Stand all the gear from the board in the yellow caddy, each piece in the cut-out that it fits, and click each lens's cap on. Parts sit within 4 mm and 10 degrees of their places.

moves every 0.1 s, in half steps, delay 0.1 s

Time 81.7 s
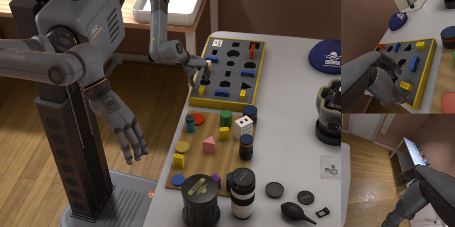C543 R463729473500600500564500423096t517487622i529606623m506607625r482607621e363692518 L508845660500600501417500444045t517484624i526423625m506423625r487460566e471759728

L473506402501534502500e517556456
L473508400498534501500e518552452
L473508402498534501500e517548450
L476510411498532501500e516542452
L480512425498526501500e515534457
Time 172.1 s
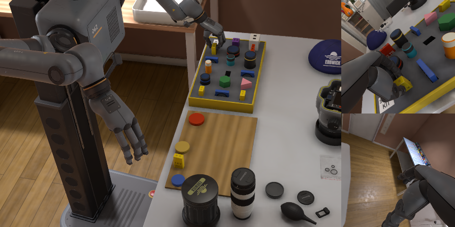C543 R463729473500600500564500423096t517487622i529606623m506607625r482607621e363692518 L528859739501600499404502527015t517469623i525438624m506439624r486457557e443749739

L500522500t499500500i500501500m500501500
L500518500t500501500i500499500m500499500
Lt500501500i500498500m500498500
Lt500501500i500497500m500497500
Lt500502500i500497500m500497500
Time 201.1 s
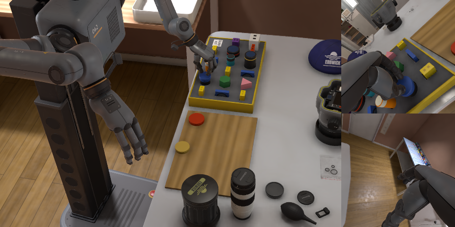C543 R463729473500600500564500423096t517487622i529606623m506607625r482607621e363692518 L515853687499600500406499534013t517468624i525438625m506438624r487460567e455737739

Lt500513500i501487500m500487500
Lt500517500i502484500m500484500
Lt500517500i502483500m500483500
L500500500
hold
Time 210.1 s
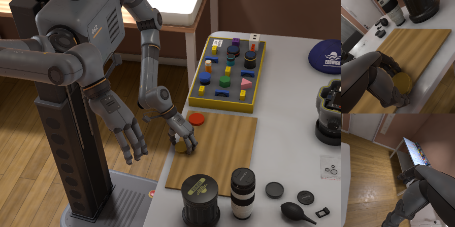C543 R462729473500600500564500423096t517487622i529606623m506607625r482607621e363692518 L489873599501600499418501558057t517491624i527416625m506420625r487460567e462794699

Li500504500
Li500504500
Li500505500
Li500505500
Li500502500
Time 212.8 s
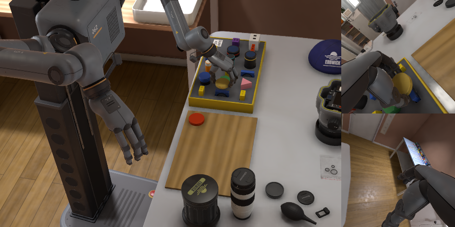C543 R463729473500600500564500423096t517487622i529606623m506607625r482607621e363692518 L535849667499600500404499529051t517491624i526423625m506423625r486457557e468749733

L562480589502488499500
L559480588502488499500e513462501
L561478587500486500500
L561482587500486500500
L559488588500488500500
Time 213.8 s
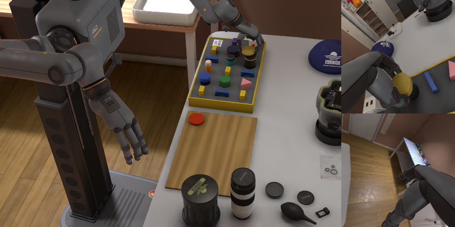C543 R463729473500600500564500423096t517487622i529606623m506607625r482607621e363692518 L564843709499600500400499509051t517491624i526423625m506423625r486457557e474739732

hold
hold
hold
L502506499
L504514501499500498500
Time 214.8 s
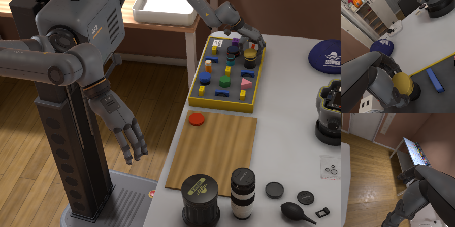C543 R462729473500600500564500423096t517487622i529606623m506607625r482607621e363692518 L566850711500600500400500509051t517491624i526423624m506424624r486457557e475745731

hold
L498490501
L498478501
L500480500
hold
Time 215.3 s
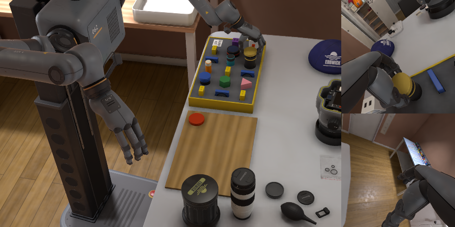C543 R463729473500600500564500423096t517487622i529606623m506607625r482607621e363692518 L566847711500600500400500509051t517491624i526423624m506424624r486457557e475743731

L498496501
hold
L500502500
L502512501496500501500
L505520505492500500500
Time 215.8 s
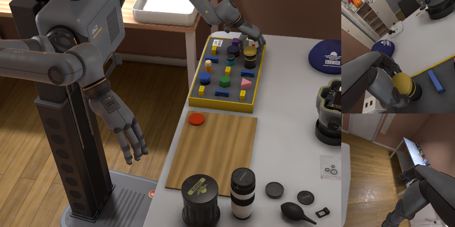C543 R463729473500600500564500423096t517487622i529606623m506607625r482607621e363692518 L566847711500600500400500509051t517491624i526423624m506424624r486457557e475742731

L505522505494500500500
L501522502
L500514500
hold
hold
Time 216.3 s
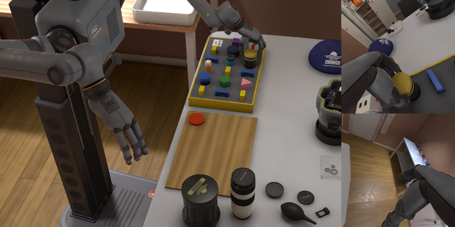C543 R462729473500600500564500423096t517487622i529606623m506607625r482607621e363692518 L567851712500600496400500509051t517491623i526423624m506424625r486457557e475746730

hold
L500490500
L498476501
L501480502
hold
L499498498
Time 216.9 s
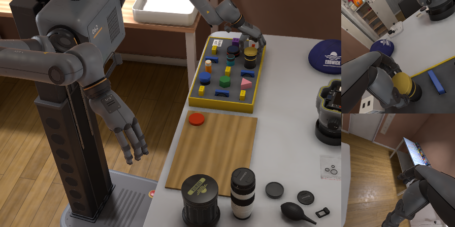C543 R463729473500600500564500423096t517487622i529606623m506607625r482607621e363692518 L567848712500600496400500509051t517491623i526423624m506424625r486457557e475743731

L500498500
hold
L499504498504500501500
L498506494511500501500
L498504494509500502500t502488500
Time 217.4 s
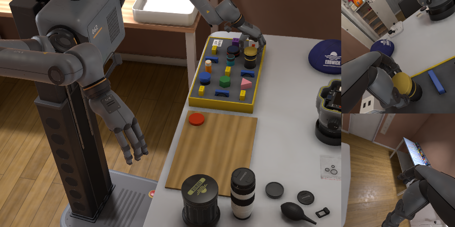C543 R463729473500600500564500423096t517487622i529606623m506607625r482607621e363692518 L567848712500600497400500509051t517491623i526423624m506424625r486457557e475743731

hold
L500500500
hold
L500502500
L500510500502500499500
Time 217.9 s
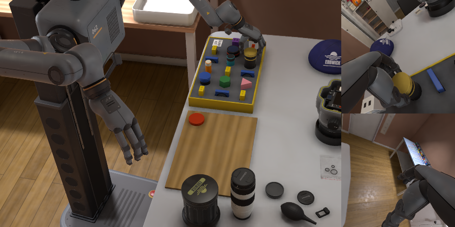C543 R463729473500600500564500423096t517487622i529606623m506607625r482607621e363692518 L566848711499600501400499509051t518490624i526423624m506424625r486457557e476743730

L499518498504500501500
L499514498
hold
hold
hold
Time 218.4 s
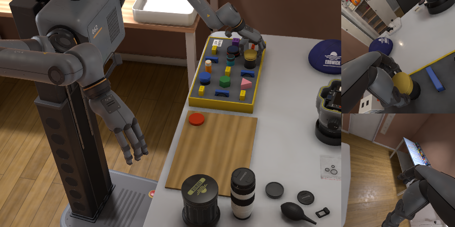C543 R463729473500600500564500423096t517487622i529606623m506607625r482607621e363692518 L566851711498600503400498509051t518490624i526423624m506424625r486457557e476746730

Lt500494500i500503500m500502499
Lt500501500i500501500m500501500
Li500499500m500499500
Lt500502500i500498500m500498500
Lt500502500i500497500m500497500
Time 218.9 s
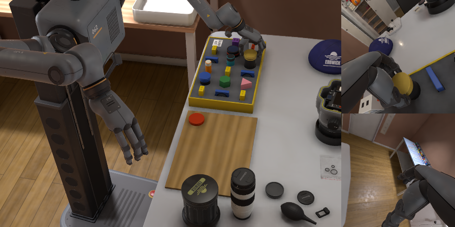C543 R463729473500600500564500423096t517487622i529606623m506607625r482607621e363692518 L566851711498600503400498509054t517492624i526422625m506423625r486457557e476746730

Lt500503500i500497500m500497500
Lt500506500i501491500m500490500r500501504
Lt500503500r500502506
Lt499500500r500503507
Lt500498500r500501505
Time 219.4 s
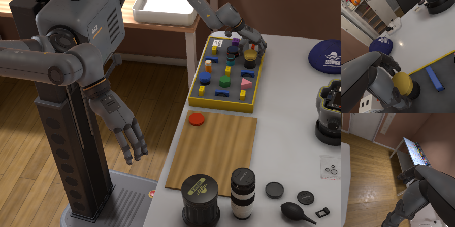C543 R463729473500600500564500423096t517487622i529606623m506607625r482607621e363692518 L566851711498600503400498509068t517497624i527413625m506413625r487459561e476746730

L498490501498500499500r500500504
L494474502494500500500
L492468502494500500500r500500502
L496474501
L498486499
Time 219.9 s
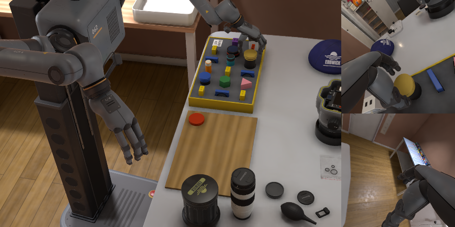C543 R463729473500600500564500423096t517487622i529606623m506607625r482607621e363692518 L566847711499600500400499509067t517495624i527412625m506412624r487460566e475742731

hold
hold
hold
hold
Lt500496500i499506500m500506500
Lt500490500i499511500m500511500
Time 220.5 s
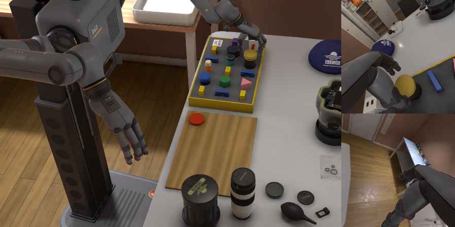C543 R463729473500600500564500423096t517487622i529606623m506607625r482607621e363692518 L565845711499600500400499509067t517495624i527412625m506412624r487460567e475740731

Lt500490500i499512500m500512500
Lt500490500i499512500m500512500
Lt500491500i499512500m500512500
Lt500491500i499510500m500510500
Lt500490500i499505500m500505500
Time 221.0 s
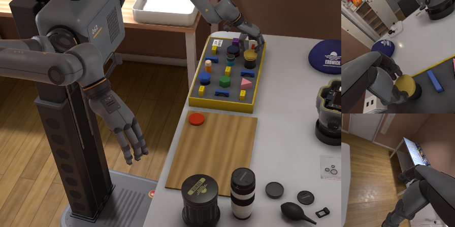C543 R463729473500600500564500423096t517487622i529606623m506607625r482607621e363692518 L565845711499600500400499509038t517483624i526428625m506428625r487460567e475740731

Lt500498499i500502499m500502499
Lt501487497i499508498m500508498r500500498
Lt500497500i500501500m500501500r500500501
Lt500491498i500503499m500503499r500500499
Lt499503501i500497501m500497501r500500501
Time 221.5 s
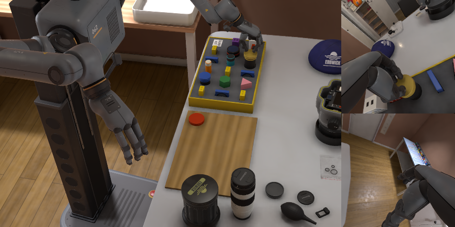C543 R463729473500600500564500423096t517487622i529606623m506607625r482607621e363692518 L565845711499600500400499509017t518470623i525437624m506437624r487460566e475740731

Lt499502501
L500502500
L501506502
L501510502
L500516500
L500524500
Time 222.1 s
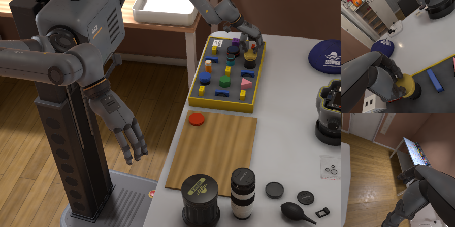C543 R463729473500600500564500423096t517487622i529606623m506607625r482607621e363692518 L565846712499600500400499509021t517472624i525435625m506435624r487460567e475741731

L500528500
L498540501
L496544501i500498501
Lm500499501
Lt501498500
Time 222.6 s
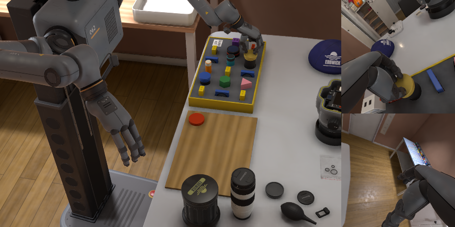C543 R461729472501600500564500423096t517487622i529606623m506607625r482607621e363692518 L566847711500600500400500509021t516473624i525436624m506435624r487460567e475744730

hold
Li500497501
L496532501t502497499m500499501
L496512501i500496501
L496498501
L498488501t501498500
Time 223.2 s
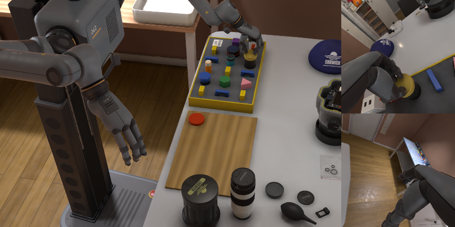C543 R462729473500600500564500423096t517487622i529606623m506607625r482607621e363693518 L565847711499600500400499509020t517471623i525435625m506434625r487460567e475743731

L498484499t500500501
Lt499501501i500501500
Li500502499m500501499
hold
L502502501
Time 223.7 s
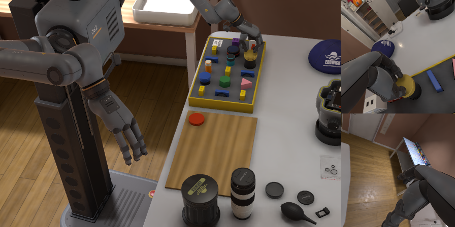C543 R462729473500600500564500423096t517487622i529606623m506607625r482607621e363692518 L565845711499600500400499509021t517471624i525434625m506435625r487460567e475740732

hold
Lt500503499i500498500m500497500
Lt500509499i501492500m500491500
Lt500514500i501487500m500486500
Lt500517500i502483500m500483500
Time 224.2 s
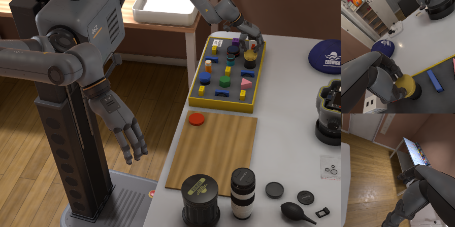C543 R462729473500600500564500423096t517487622i529606623m506607625r482607621e363692518 L565845711499600500400499509030t517476623i526430624m506430624r487460567e475740732

Lt500517500i502484500m500484500
hold
Lt500506500
hold
hold
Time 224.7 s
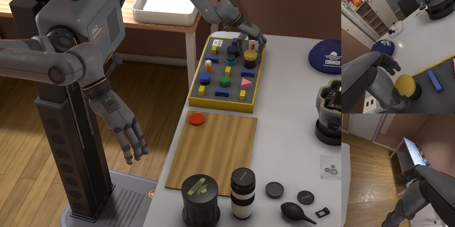C543 R463729473500600500564500423096t517487622i529606623m506607625r482607621e363692518 L565845711499600500400499509067t517495623i527412624m506412624r487460567e475740732

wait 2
L500504500
L500508500
L500516500
L500522500
L500522500
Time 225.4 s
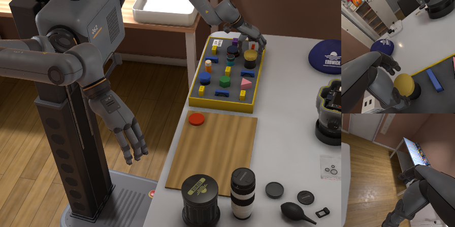C543 R462729473500600500564500423096t517487622i529606623m506607625r482607621e363692518 L565848711499600500400499509067t517495623i527412624m506411624r487460567e475742731

L501514502
Le505500496
L500502500
hold
hold
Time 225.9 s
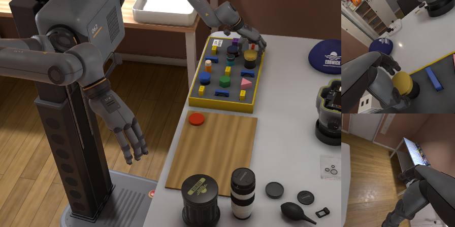C543 R463729473500600500564500423096t517487622i529606623m506607625r482607621e363692518 L565850711499600500400499509067t517495623i527412624m506411624r487460567e475744730

Lt500496500i500504500m500503500
Lt500494500i499506500m500505500
Lt500494500
Lt500495500i499506500m500505500
Lt500496500i499505500m500505500
Lt500496500i500505500m500505500
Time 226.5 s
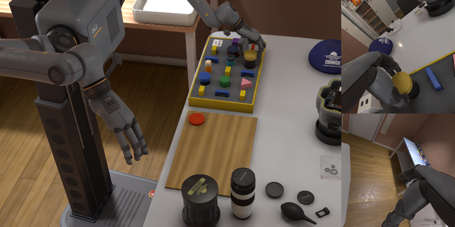C543 R463729473500600500564500423096t517487622i529606623m506607625r482607621e363692518 L565850711499600500400499509056t517489623i527418624m506416624r487460567e475745730

Lt500501500i500499500m500505500
Lt500494500i500503500m500502500
Lt501480497i499509499m500508498r500500498
Lt503467493i499516498m500513496r500500497
L500498500t503464491i499518497m500516495
L500490500t503464491i498520497m500518495r500500497
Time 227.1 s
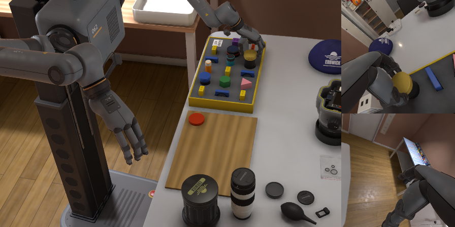C543 R463729473500600500564500423096t517487622i529606623m506607625r482607621e363692518 L565850711499600500400499509050t516486623i527420624m506420624r487460565e475745730

L500484500m500519495r500500497
L500486500t504465491
Lm500518495r500500497
hold
hold
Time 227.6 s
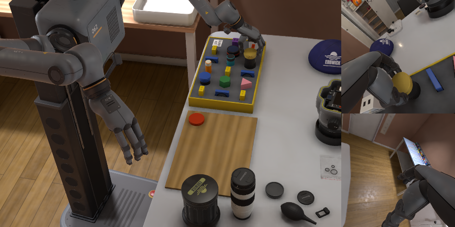C543 R463729473500600500564500423096t517487622i529606623m506607625r482607621e363692518 L565848711499600500400499509049t516486623i526421625m506421624r487460561e475743731

L500508500t502481497i499510499m500509498
L498516501t499500500i500501500m500501500r500500501
L498512499t500501500i500499500m500499500
Lt500501500i500498500m500498500
Lt500501500i500498500m500498500
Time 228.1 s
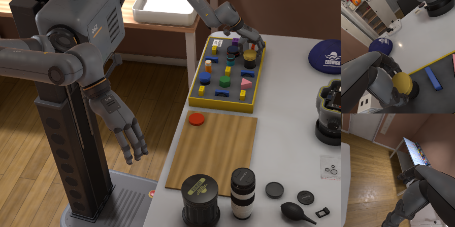C543 R463729473500600500564500423096t517487622i529606623m506607625r482607621e363692518 L565850711499600500400499509053t515489624i527420625m506420625r487460560e475745730

Lt500502500i500497500m500498500
Lt501509500i501492500m500492500r500500503
Lt501511500i501489500m500488500r500500504
L500496500t501508500i501492500m500491500r500500505
L500490500m500496500
L500476500r500500502
